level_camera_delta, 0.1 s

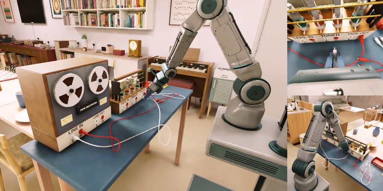R 31 390 929, -50 83 27, 47 0 88, 11. Base. Camera 1264, 1 38 92, 100 -3 0

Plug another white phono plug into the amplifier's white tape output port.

R513509547500501500490 B500500500
